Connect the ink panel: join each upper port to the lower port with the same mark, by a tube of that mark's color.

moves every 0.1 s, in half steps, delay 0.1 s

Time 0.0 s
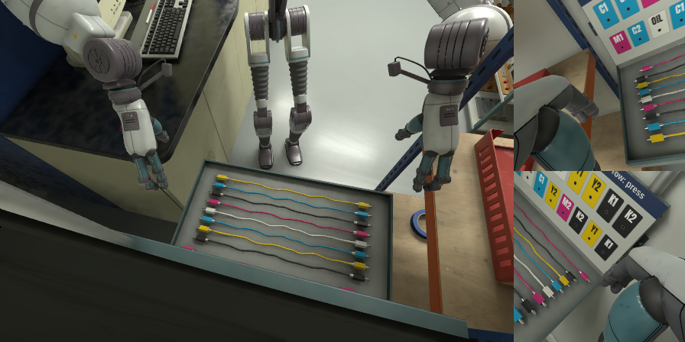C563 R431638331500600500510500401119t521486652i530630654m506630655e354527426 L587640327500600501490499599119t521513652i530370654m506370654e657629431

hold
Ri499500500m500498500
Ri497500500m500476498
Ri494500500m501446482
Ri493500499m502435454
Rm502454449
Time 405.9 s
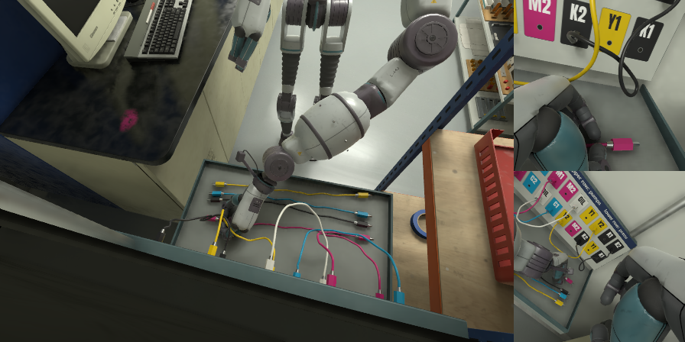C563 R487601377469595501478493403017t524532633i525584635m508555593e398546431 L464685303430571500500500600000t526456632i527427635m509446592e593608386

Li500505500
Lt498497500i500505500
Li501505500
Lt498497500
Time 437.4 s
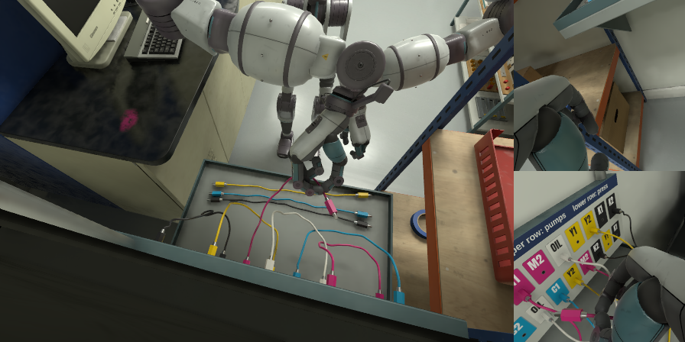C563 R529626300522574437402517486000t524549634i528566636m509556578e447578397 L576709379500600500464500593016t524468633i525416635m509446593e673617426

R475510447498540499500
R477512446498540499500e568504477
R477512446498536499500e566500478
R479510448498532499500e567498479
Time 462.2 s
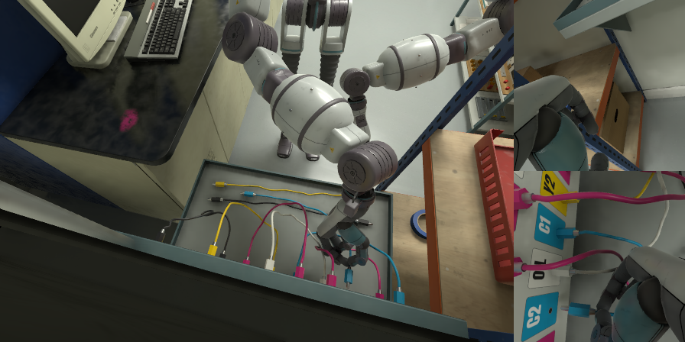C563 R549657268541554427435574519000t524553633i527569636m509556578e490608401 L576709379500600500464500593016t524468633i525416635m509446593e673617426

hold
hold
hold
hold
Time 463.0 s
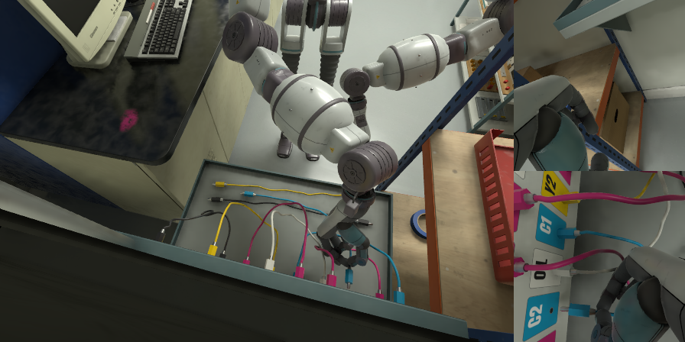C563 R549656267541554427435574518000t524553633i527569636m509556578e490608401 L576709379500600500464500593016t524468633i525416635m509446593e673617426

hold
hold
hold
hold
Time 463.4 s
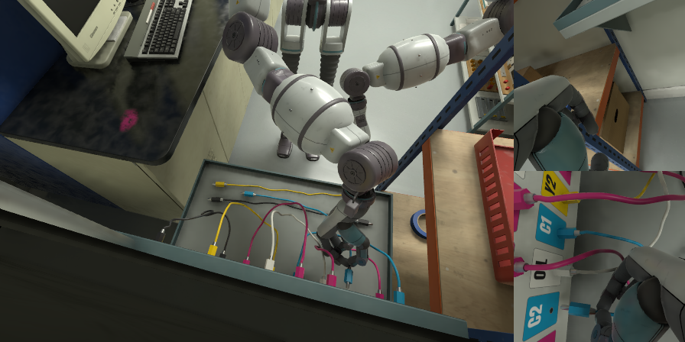C563 R549657267541554427435574518000t524553633i527569636m509556578e490608401 L576709379500600500464500593016t524468633i525416635m509446593e673617426

hold
hold
hold
hold
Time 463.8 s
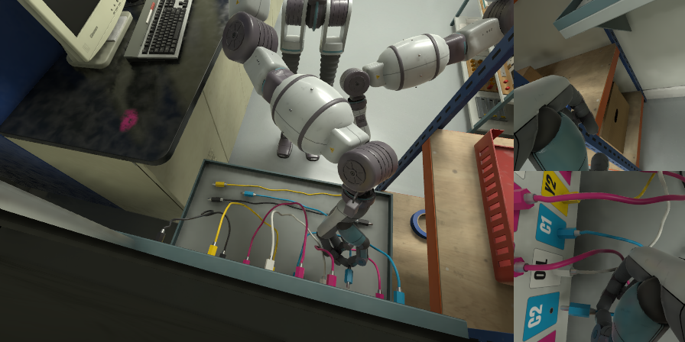C563 R549656267541554427435574518000t524553633i527569636m509556578e490608401 L576709379500600500464500593016t524468633i525416635m509446593e673617426

hold
hold
hold
Rt505525483
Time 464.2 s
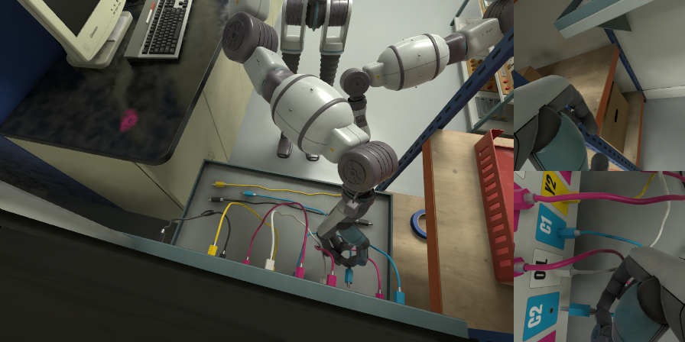C563 R549656267541554427435574518000t524553633i527569636m509556578e490608401 L576709379500600500464500593016t524468633i525416635m509446593e673617426

hold
hold
hold
hold
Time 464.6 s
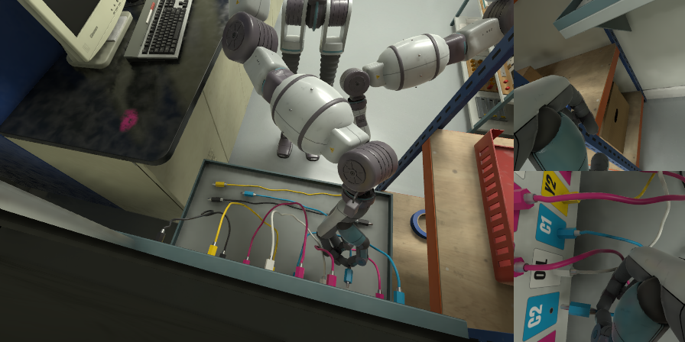C563 R549656267541554427435574518000t524553633i527570636m509556578e490608401 L576709379500600500464500593016t524468633i525416635m509446593e673617426

hold
hold
hold
hold
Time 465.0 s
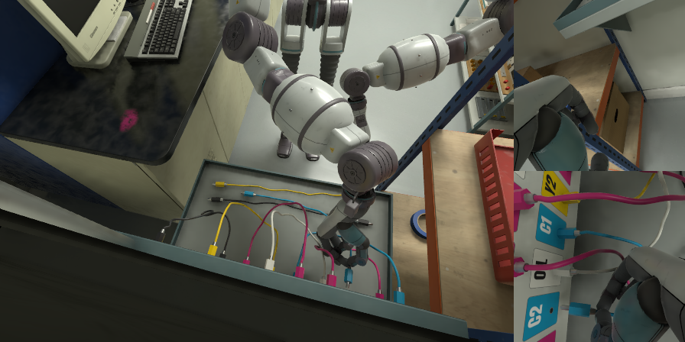C563 R549656267541554427435574518000t524553633i527570636m509556578e490608401 L576709379500600500464500593016t524468633i525416635m509446593e673617426

hold
hold
hold
hold
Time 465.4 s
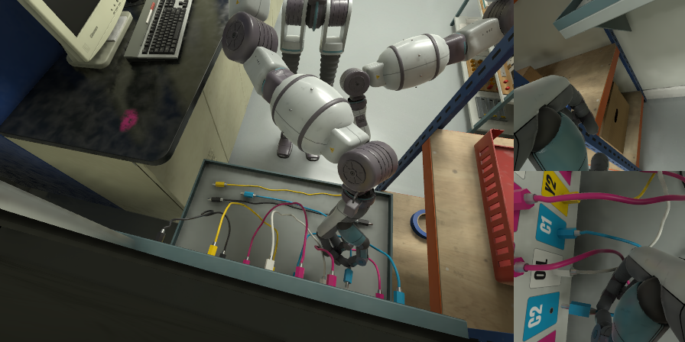C563 R549656267541554427435574518000t524553633i527570636m509556578e490608401 L576709379500600500464500593016t524468633i525416635m509446593e673617426

hold
hold
hold
hold
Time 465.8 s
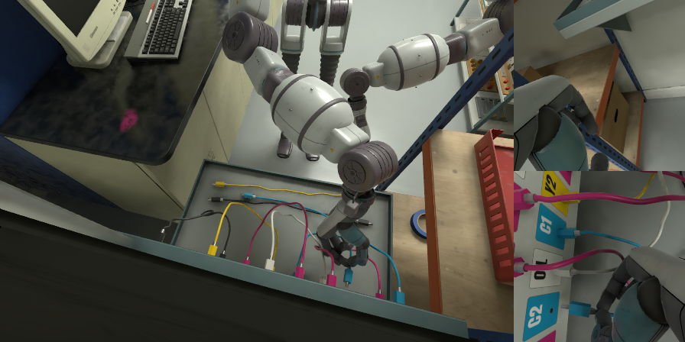C563 R549656267541554427435574518000t524553633i527570636m509556578e490608401 L576709379500600500464500593016t524468633i525416635m509446593e673617426

hold
hold
R501498498504500493500
R500496494511496487500
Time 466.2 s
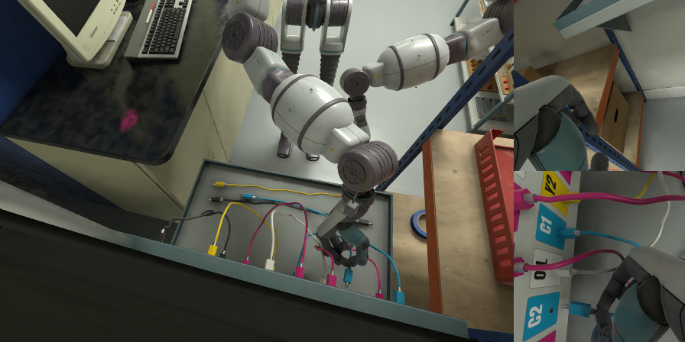C563 R549657267541554427435574519000t524553633i527570636m509556578e490608401 L576709379500600500464500593016t524468633i525416635m509446593e673617426

R500496492519492478500
R501496489522492473500e502466479
R502496491520492476500e496458476
R500494492516494483500e494460479
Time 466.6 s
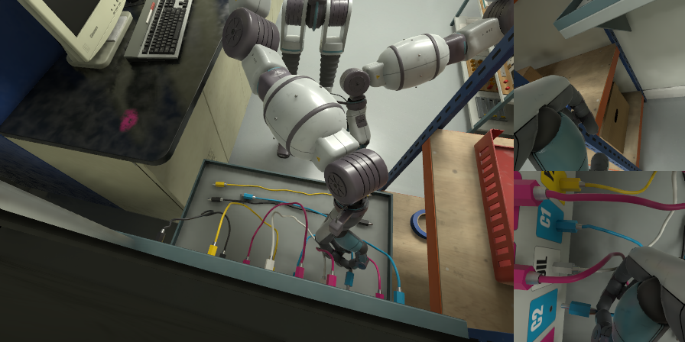C563 R549656266553556436447581526000t524553633i527570636m509556578e491604398 L576709379500600500464500593016t524468633i525416635m509446593e673617426

R499498496510496491500e496476487
hold
Rt505524484i505476484
Rt504520487i504480487m500500498
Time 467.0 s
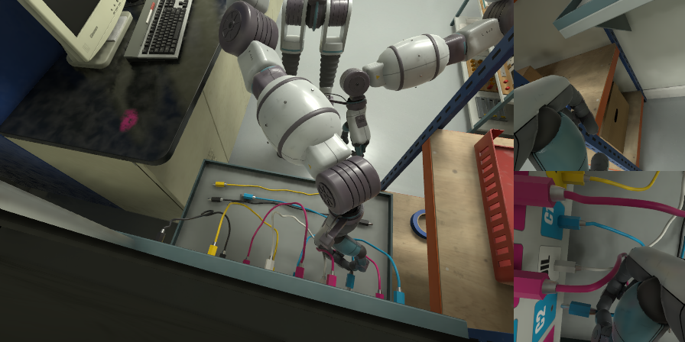C563 R550655265558556441451582529000t524553633i527570636m509556578e490599395 L576709379500600500464500593016t524468633i525416635m509446593e673617426

Rt504517489i504483489m500501497
R497498497496494501500t502513492i502486492
R493492491492488500500i503487492m500500501
R493494489494488500500
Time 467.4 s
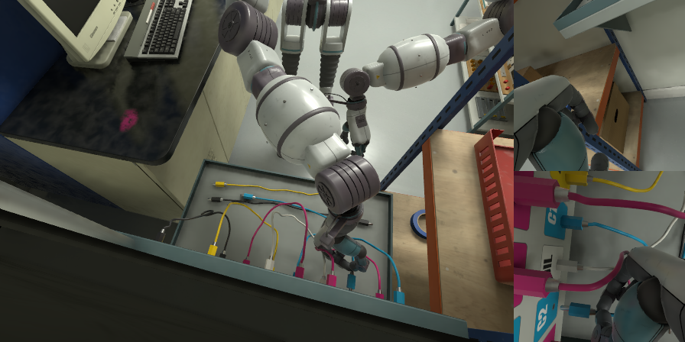C563 R549655265559555441450582527000t523553633i527570636m509557576e490599395 L576709379500600500464500593016t524468633i525416635m509446593e673617426

R495498489t503516490i503484490
R500504492t503519488i501481488
R500506494t503521486i501479486m500500501
R500510494
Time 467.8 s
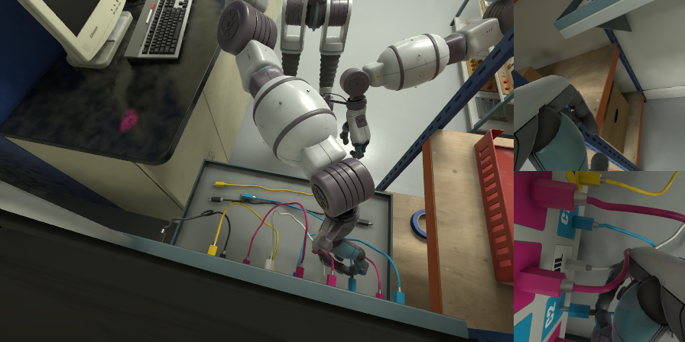C563 R549654263562554442449583523000t523553633i528570636m509556578e489598395 L576709379500600500464500593016t524468633i525416635m509446593e673617426

R500510494t504518489i503482489m500500499e507486494
R500506494t503514491i502486491e502482493
R498500494t503514492i502486492m500500499e498484494
R499500496t504516490i503484490m500500501e499492496
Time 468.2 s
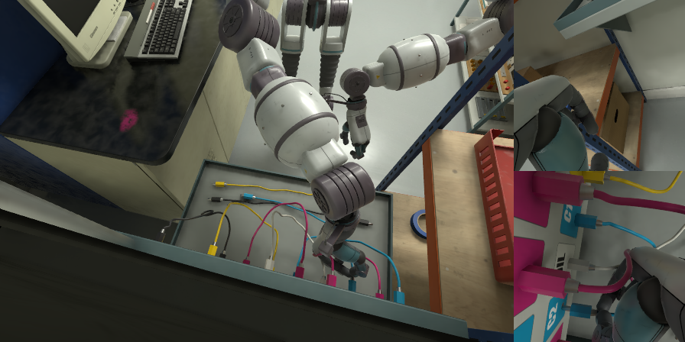C563 R549656262562554443449583523000t522552633i527570636m509556577e491595394 L576709379500600500464500593016t524468633i525416635m509446593e673617426

Rt505519488i504481488
Rt505521486i504479486
Rt505524484i503477484
Rt506526482i505475482
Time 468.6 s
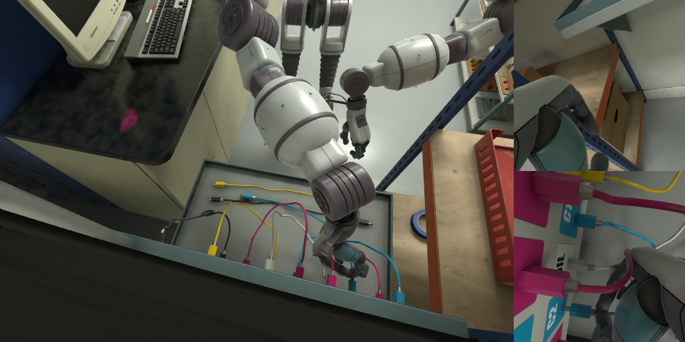C563 R549655262561554442449583523000t523553633i528570636m509556578e490595393 L576709379500600500464500593016t524468633i525416635m509446593e673617426

R498502501
R500502506
R500504508
R498502507500500500500t506524484i505477484
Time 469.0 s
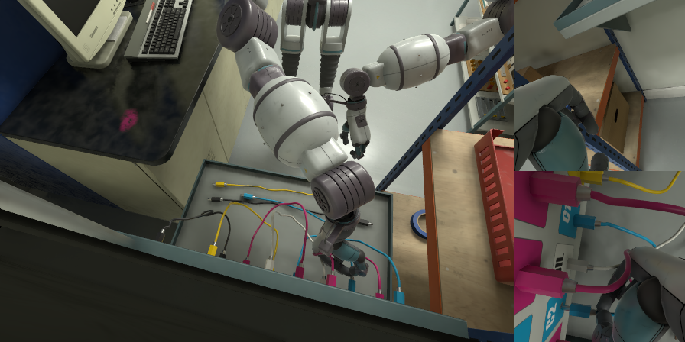C563 R549656263561554443449583523000t523553633i527570636m509556578e489595394 L576709379500600500464500593016t524468633i525416635m509446593e673617426

R496500501t505520487i504480487m500500498
R496500495t504516490i503483490m500501497
R497500490t503514492i502486492m500500498
R497498490t504516490i502484490m500500501
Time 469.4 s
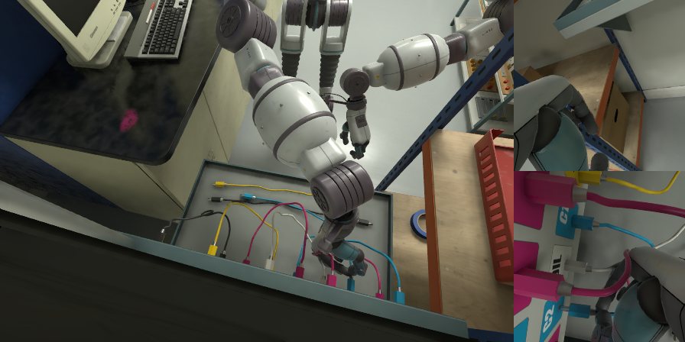C563 R549656263561554442449583523000t524553634i529570636m509557576e489596394 L576709379500600500464500593016t524468633i525416635m509446593e673617426

R498498494t504518489i503482489m500499502
Rt506521486i505479486
Rt506523484i505477484
Rt506526482i505475482m500500501
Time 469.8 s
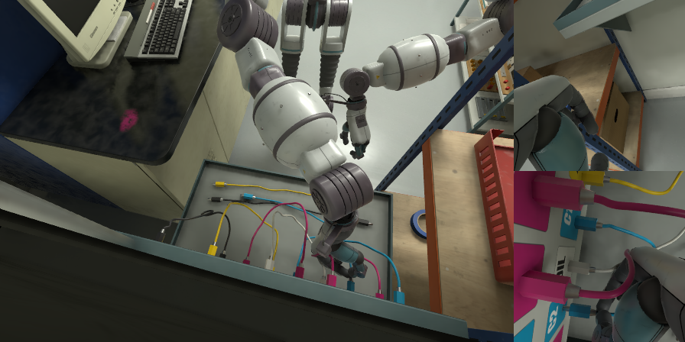C563 R548656262561554442449583523000t523553634i527570636m509556577e490595393 L576709379500600500464500593016t524468633i525416635m509446593e673617426

hold
hold
hold
R498500494
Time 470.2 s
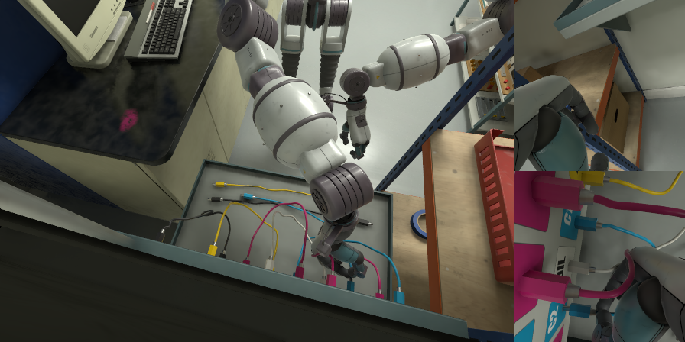C563 R548656262561554442449583523000t523553634i528570636m509556578e490595393 L576709379500600500464500593016t524468633i525416635m509446593e673617426

R497502490
R498500486
R500500485
R498498484
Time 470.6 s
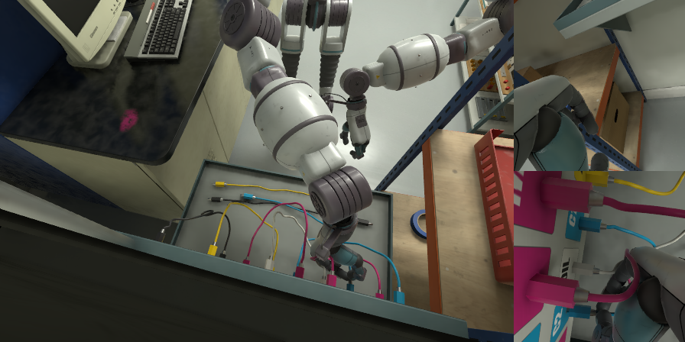C563 R548656260561554442449583524000t523553633i528570636m509556578e492594393 L576709379500600500464500593016t524468633i525416635m509446593e673617426

R495500483
R495502483
R495500481
R496502476
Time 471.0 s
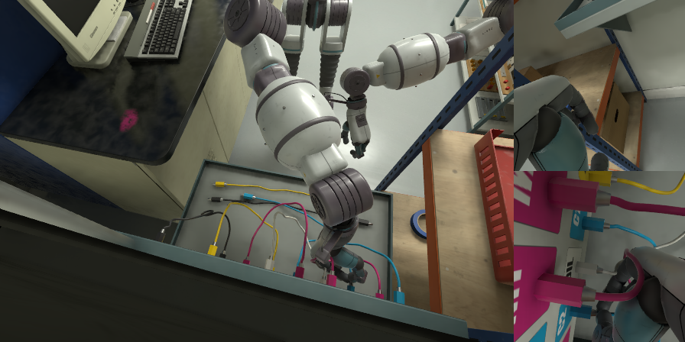C563 R548656259561554442450583524000t523553633i527570636m509556578e494592392 L576709380500600500464500593016t524468633i525416635m509446593e673617426

R493502475
hold
R491502475
hold
hold
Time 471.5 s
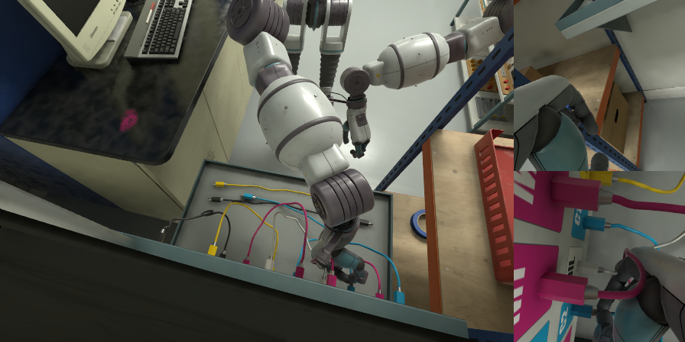C563 R548656259561553441450583524000t522553633i527570635m509556578e496591391 L576709380500600500464500593016t524468633i525416635m509446593e673617426

hold
R493502481
R494502485
R495504491
R497504497
R498504501
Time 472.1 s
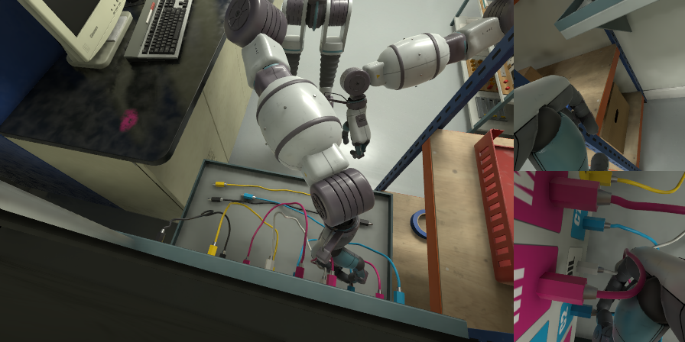C563 R548656259561553441450583524000t522553633i527570635m509556578e494592392 L576709379500600500464500593016t524468633i525416635m509446593e673616426

R499504504
R500502508
R500502508
hold
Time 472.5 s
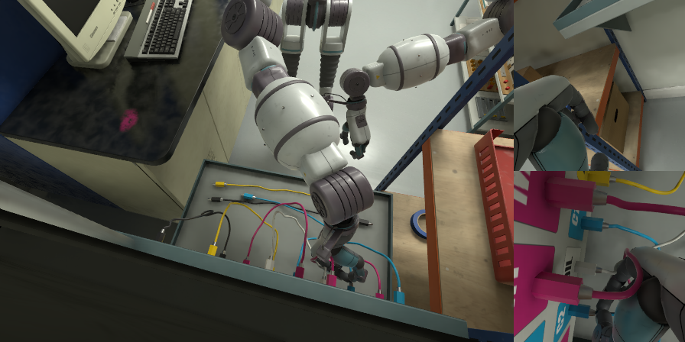C563 R548656260561553441449583523000t523553633i528570636m509556578e492593393 L576709379500600500464500593016t524468633i525416635m509446593e673617426

hold
R501502504t506525483i505476483
R501502502t504514489i503485489m500499504e495494497
Rt502493499i500502497m500499507e493490496
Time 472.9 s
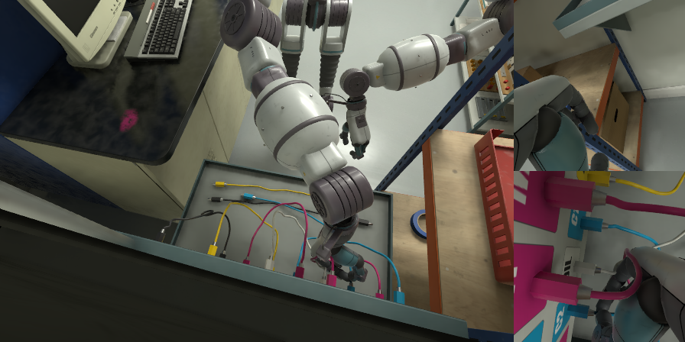C563 R548656260561554442449583523000t523553633i528569636m509556578e492594393 L576709379500600500464500593016t524468633i525416635m509446593e673617426

R501502502t502481501i499514500m500499512
R501500502t502479502i498517500m500500508
Ri498516501m500500507
Rt500495499i499509500
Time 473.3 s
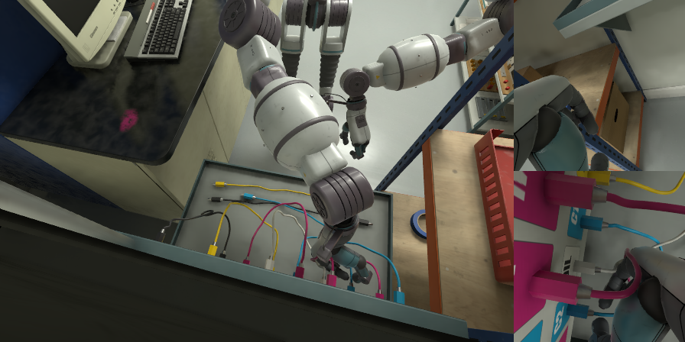C563 R548656260561554442449583523011t525536634i526581635m509555590e492592392 L576709379500600500464500593016t524468633i525416635m509446593e673617426

Ri499505500
hold
Rt500501500i499500500
Ri500498500 L498498499t500498500i500503500
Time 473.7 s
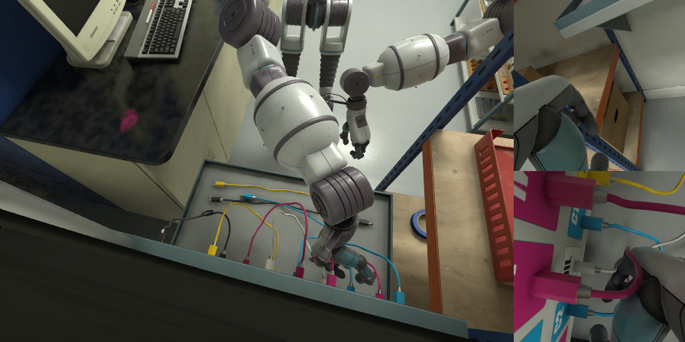C563 R548656260561554442449583523020t524532633i525589635m509555593e492592392 L576709379500600500464500593016t524468633i525416635m509446593e673617426

R497496503i500497501m499500500 L488490493499502504500t500495500i501505500
R493492506i500497501 L473478485498504509500i501505500
R488484510i500497500 L454460475496506516500i500504500
R482474517501498502500i500498500 L437448468496508522500t500498500i500502500
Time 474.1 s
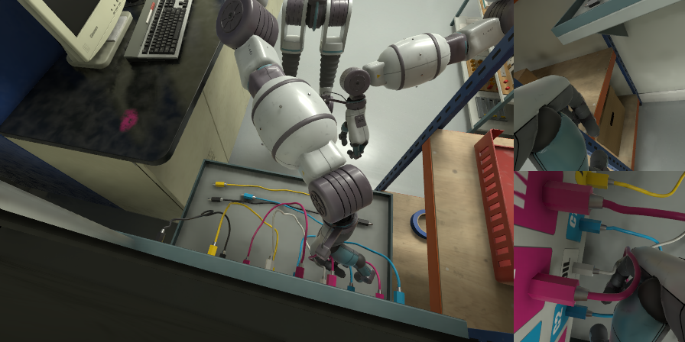C563 R548655261561554442449583523018t524532633i525586636m508554593e490593392 L572706377496600499466499594010t524463634i526421635m509446593e673616425

R470460527499494504500i500498500e432506510 L428440464494510524500e492488477
R463448537500490506500t500499500e416504513 L424436459495510526500t500502499i500501499e489488474
R453434546500488506500t499500500m501500500e407498517 L422436459495510526500t501497498i501505498m500500498e487490477
R448426554502486508500e408494519 L422438459495510528500t500499500i500500501m500499500e486494479
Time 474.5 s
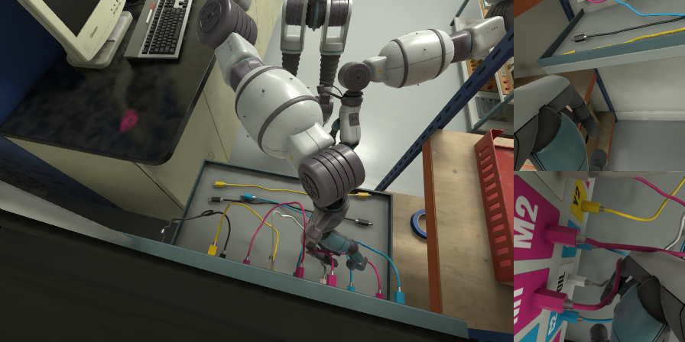C563 R541646267561556444445581521017t524532633i525584636m508554593e477594395 L556694369479598497473497596008t524463633i526423635m509446593e671614421

R445420555503486510500e410486519 L422436459493510529500t500498500i500502500m499500500e484494480
R447424556503484510500e416482519 L423440461493510529500t500500501i500498501m500500501e482498478
R451430555501482512500 L422440459493510527500i500498500e478500479
R457440555502480514500 L422446457495510526500e473502478
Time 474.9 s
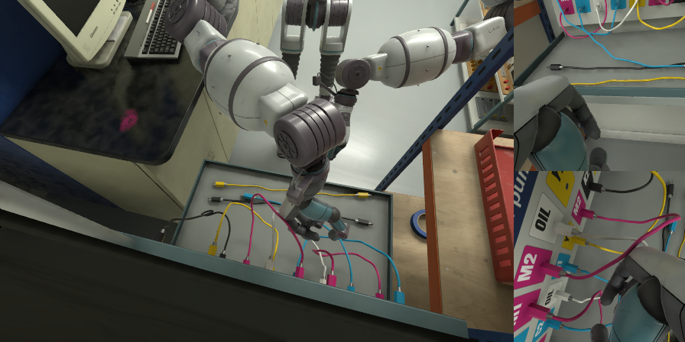C563 R530631279562561451437576515016t524532633i525584636m509555593e458592399 L539680360460591495480497598006t524461633i527424635m508446593e667613416

R470460556502476516500t501500500 L417464456495510528500e466510480
R482480555503470520500 L414484453493510529500e458520485
R490488555504468522500 L410502450493510529500e449530489
R494492554504468524500 L411512448493510529500e443534491
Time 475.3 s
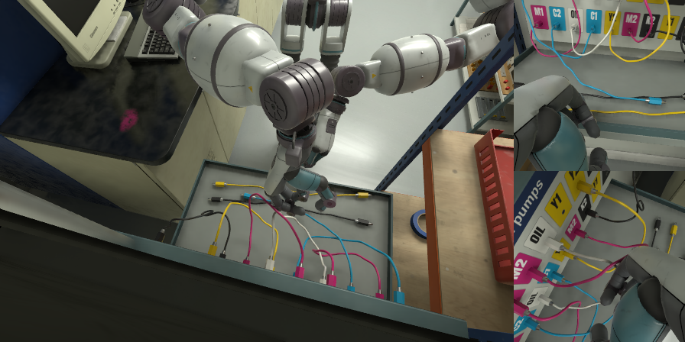C563 R524624292561569462426567503016t524533633i525584636m509555593e446588402 L521673351443582495488498599007t524461633i527423635m509446593e660615412

R495494555503468524500 L418518444494508524500e441532489
R495494555503466524500 L431518438495506520500e439524484
R495494555503466524500 L445516428e442512477
R495494555504468524500 L458516424e442502470
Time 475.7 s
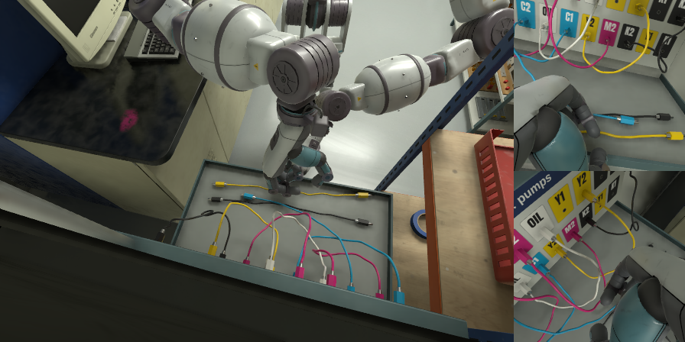C563 R522623304555580476417553486016t524533633i525584636m509555593e439585404 L504676338430572497494499600007t524461633i527422635m509446593e648620408

R495496557504468522500 L469516424499500502500e445494467
R497494557502468522500 L475514430
R495494555502468522500 L483510447
R493492558504468524500 L490506470
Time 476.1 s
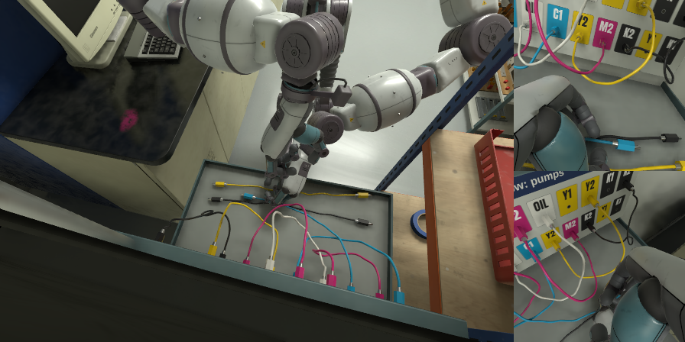C563 R521622316545589488414539467016t524533633i525584636m509555593e434581406 L497679323429571497495500600007t524461633i527422635m509446593e637619401

R485486558503470524500 L498504486
R479480560502470522500
R471476560502470522500e461464515 L500502500
R467472561504470522500
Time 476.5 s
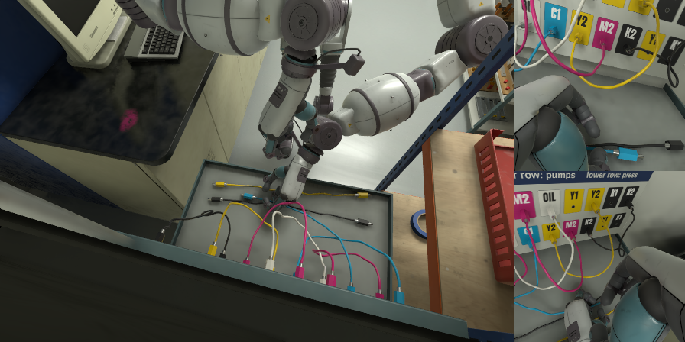C563 R516620329531595497418525448016t524533633i525584636m509555593e428576408 L496679320429571496495500600007t524461633i527422635m509446593e634619400

R465472562504468524500
R467470561504468524500
R467472561503468524500
R467472561503468524500e461452523
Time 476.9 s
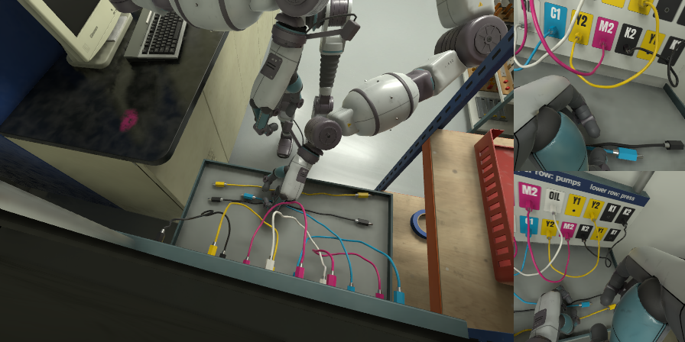C563 R508614342514599504429512431016t524533633i525584636m509555593e420569412 L496679320429571496495500600007t524461633i527422635m509446593e634619400

R466472563503468524500e458428522
R466470563503470524500e461428523
R466472563504470524500e464448529
R468472563504468524500e465462532
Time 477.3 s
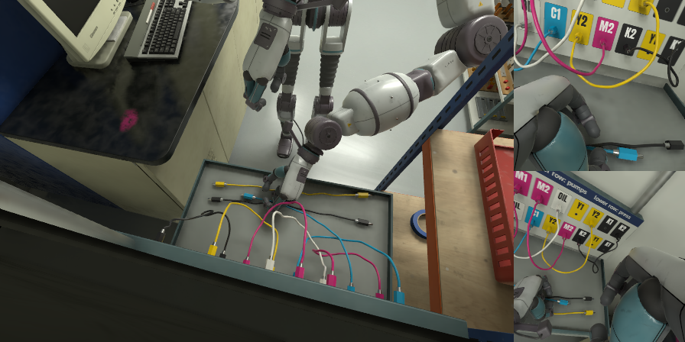C563 R500608356495600505445501417016t524533633i525584636m509555593e411557417 L496680320429571496495500600007t524461633i527422635m509446593e634619400

R466472563504468522500e466466534
R466476563504470522500e466470534
R467476559502472522500e468472534 L500500500
R473476551501476520500e474474532
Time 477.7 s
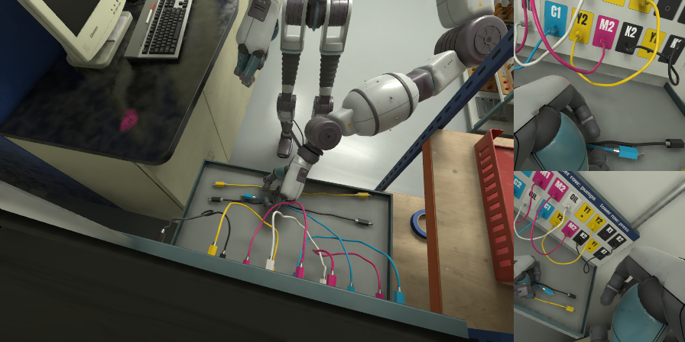C563 R492603369478597503466495406016t524533633i525584636m509555593e404550424 L496680321430571496495500600007t524461633i527422635m509446593e634619400

R480484539502482514500e480482526
R488490524502490508500
R494498510503496503500
hold
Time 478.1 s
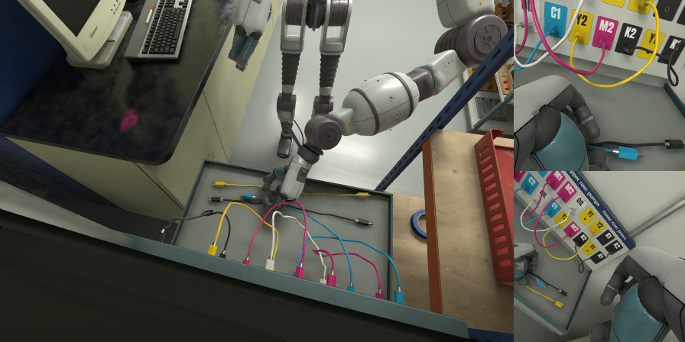C563 R488600376469595500477493403016t524533633i525584636m509555593e399546430 L496680321430571496495500600007t524461633i527422635m509446593e634619400

hold
R500500500500500500500
hold
hold
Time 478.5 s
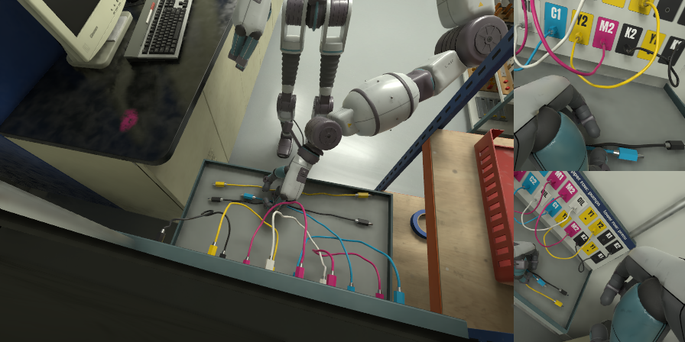C563 R488600376468595501477493403016t524533633i525584636m509555593e399546430 L496679320429571496495500600007t524461633i527422635m509446593e634619400

hold
R500500500
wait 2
L488500501501500498500t500502500i500498500
L474502503t500504500i499496500
L457502503503502497500e462494483
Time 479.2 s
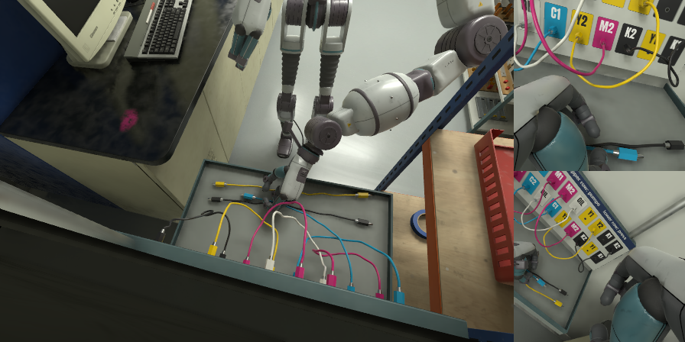C563 R488600376468595501477493403016t524533633i525584636m509555593e399545430 L496679320430571496495500600007t524461633i527422635m509446593e633619399

L449506504503502497500e455492479
L444504501503502495500e449492479
L451512503505502495500
L467514501
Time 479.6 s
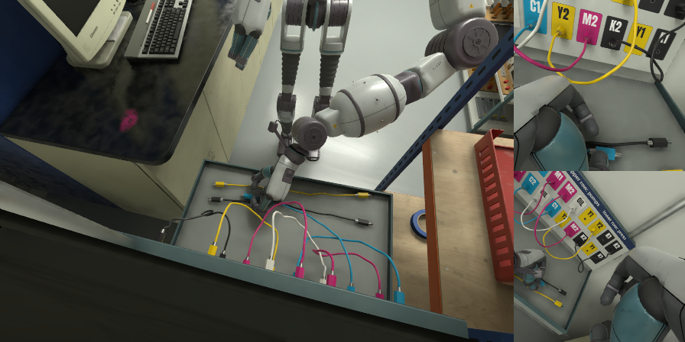C563 R488600376468595501477493403016t524533633i525584636m509555593e399545430 L486680321431573499496498600012t524465633i526419635m509446593e624618396

L484518502
L497522503
L500516500
hold
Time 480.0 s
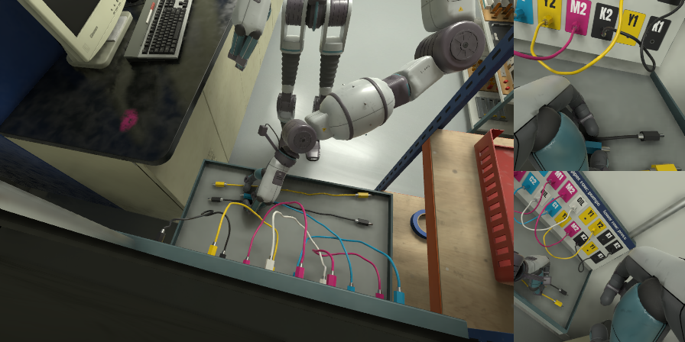C563 R488600376468595501477493403016t524533633i525584636m509555593e399545430 L481684321432574500496496600012t524465633i526419635m509446592e619619396

R500500500
hold
Lm500500501
Lt500499500i500501500
Lt500495500i501504500
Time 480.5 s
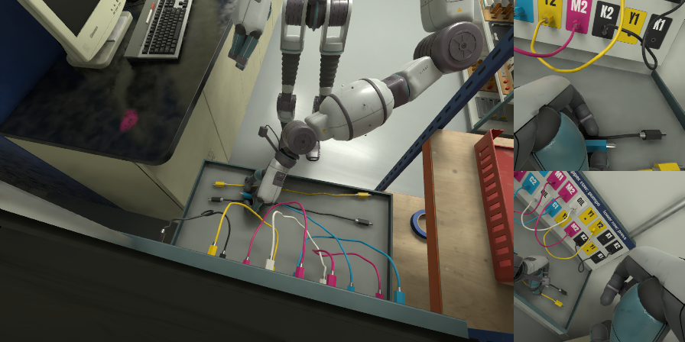C563 R488600376468595501477493403016t524533633i525584636m509555593e399545430 L481685321432574500496497600012t524465633i526419635m509446592e619620396

Li501505500
hold
Lt499503500i500505500
hold
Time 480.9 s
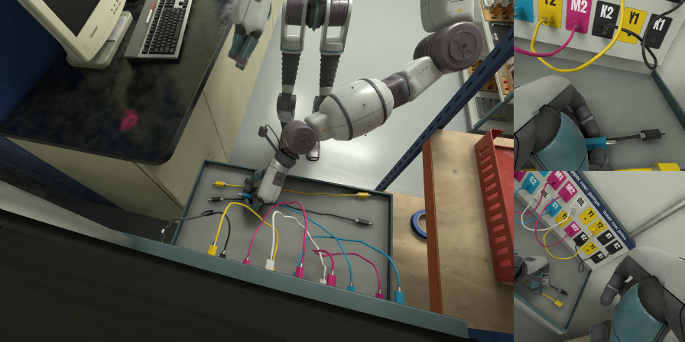C563 R488599376468595501477493403016t524533633i525584636m509555593e399545430 L481685321433574500496496600006t525461633i527423635m509446592e618620396

Li500505500
Li501505500
Lt500501500i500505500
Lt500496499i500502499
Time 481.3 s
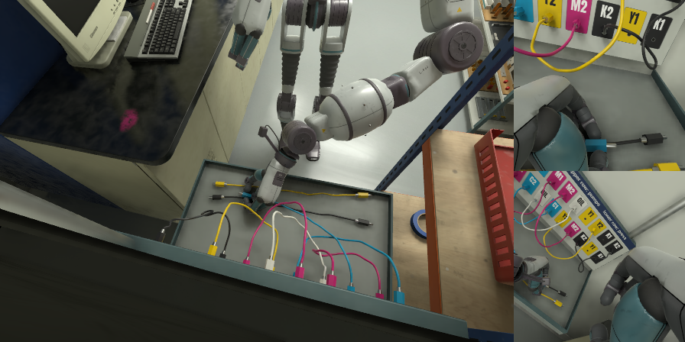C563 R488599376468595501477493403016t524533633i525584636m509555593e399545430 L481685321433574500496496600007t524464633i527428636m509446592e618620396

Lt501492498i501504497m500500497
Lt501489497i501507496m500500496
Li502508496m500500496
Lt501491496m500500496
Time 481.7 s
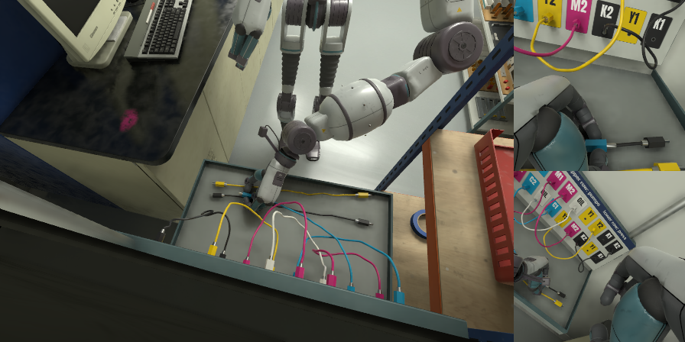C563 R488599376468595501477493403016t524533633i525584636m509555593e399545430 L481685321433574500496496600004t524462633i527429635m509446590e618620396

Lt501491496m500500496
Li501508496m500500496
Lm500500496
hold
